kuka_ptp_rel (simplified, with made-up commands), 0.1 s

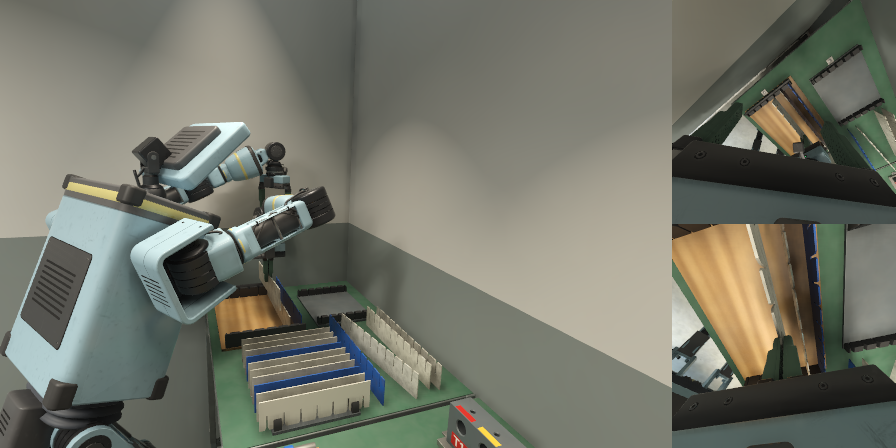R joints 134 17 -110 100 -72 77 19, 455 -49 131, -3 -5 -100, 85 -53 0, 2. L joints 132 -1 -72 30 85 -115 40, 617 88 340, -1 0 -100, 12 -99 0, 110. Torso joints 434. Base. Camera -407 -979 580, 78 59 -20, 61 -79 3

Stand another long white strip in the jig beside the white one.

R: PTP_REL {A1 -0.68, A2 -0.28, A3 -0.41, A4 0.05, A5 -0.72, A6 -0.63, A7 0.39}
R: GRIP(0.0)
L: PTP_REL {A1 -0.04, A2 0.15, A3 0.03, A4 0.27, A5 0.04, A6 -0.02, A7 0.13}
